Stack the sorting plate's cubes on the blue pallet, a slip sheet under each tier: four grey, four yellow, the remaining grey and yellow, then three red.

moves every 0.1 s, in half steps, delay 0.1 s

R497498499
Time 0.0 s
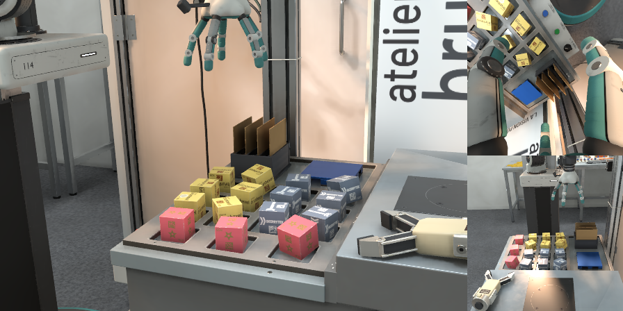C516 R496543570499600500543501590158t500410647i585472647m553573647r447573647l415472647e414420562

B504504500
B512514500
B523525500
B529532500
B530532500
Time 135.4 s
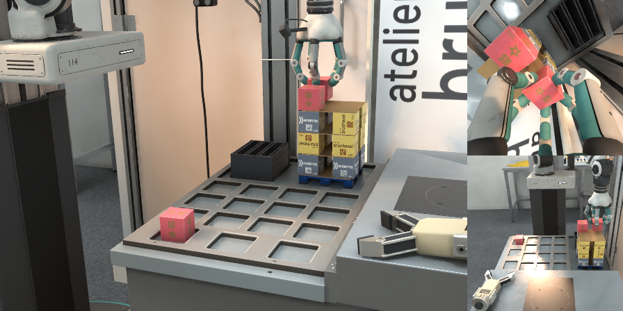C516 R548559586501600500539500592048t500468647i529491646m518526646r482526647l470490647e462440575

R499510503496502500500t500503499i497500499m499498499r501497499l504501499
R498508501t500499500i501500500m500501500r500501500l499500500
R497504499
Rm501500500r499501500l499500500
R497496499t500499500i501500500m501500500
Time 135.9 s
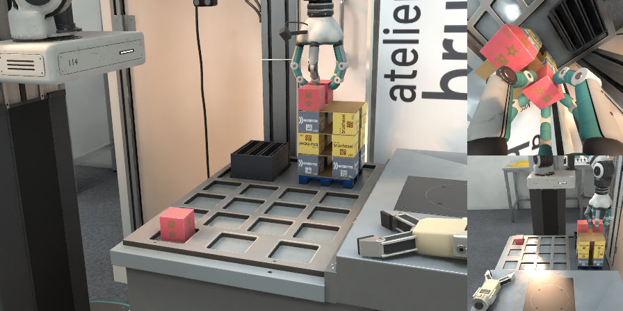C516 R549561586500600498540502592051t500465647i531490647m518527647r482527647l468490647e463442575

R497482499t500497500i503499500m502502500r498502500l497499500
R495464496t500494500i507497500m505506500r495505500l494498500
R485440486t500493499i508497500m506507500r494506500l492497500
R473422472500498500500t500495499m504505500
R455432450
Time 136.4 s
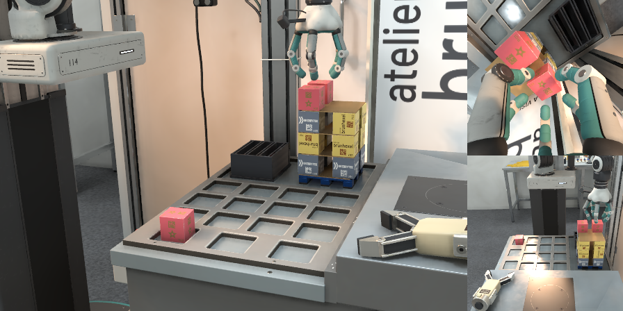C516 R547552584501600498540502592065t500459647i537488647m523533647r477532647l462488647e460438575

R439458433500498500500
R433494423
R430520422501498502500
R431536424
R431538424500498500500
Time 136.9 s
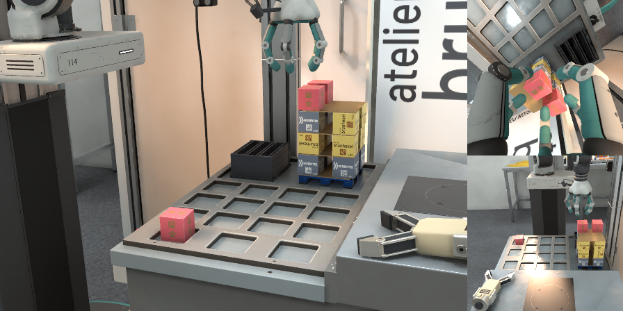C516 R531548566500600499538501593068t500458647i540487647m524534647r475534647l460487647e447428567

R431538424
R431536424
R431536424498498501500
R431538424
R431538424500498500500
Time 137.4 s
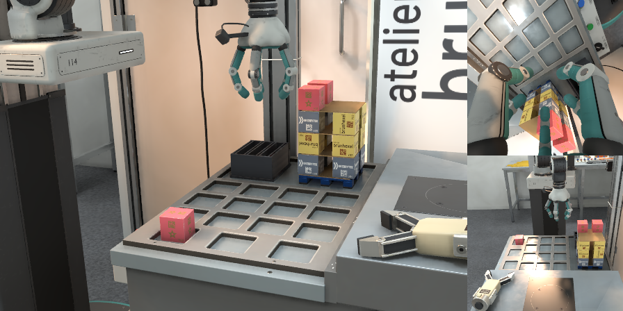C516 R513558546501600499536501593068t500458647i540487647m524534647r475534647l460487647e441424560

R433538423
R433538423
R431538424498498501500
R431538424
R431538424
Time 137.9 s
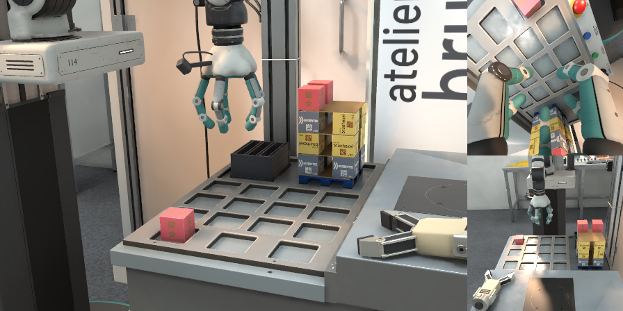C516 R496569526500600500535500594068t500458647i540487647m524534647r475534647l460487647e439424551

R431538424500498500500
R431538424
R433546427
R440554431498498501500
R448566440
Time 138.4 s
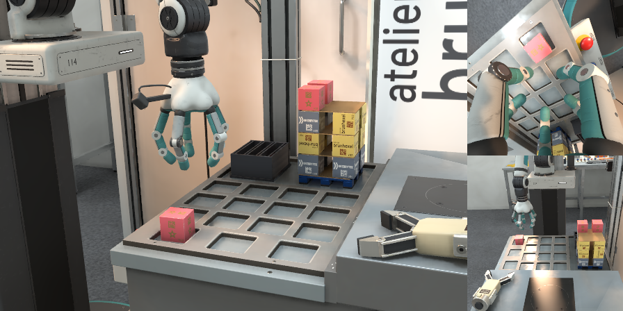C516 R478581506501600501534499594068t500458647i540487647m524534647r475534647l460487647e438428538

R459572452
R475562473
R490542490
R497518499
hold
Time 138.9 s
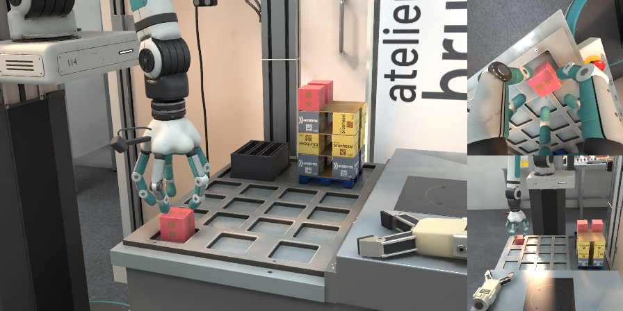C516 R471596498500600500533500594068t500458647i540487647m524534647r475534647l460487647e443438524

R498498501
hold
R498502501t500502500i498501500m499498500r502498500l503501500
R501512502t500505500i495502500m497495500r504495500l506502500
R501524502
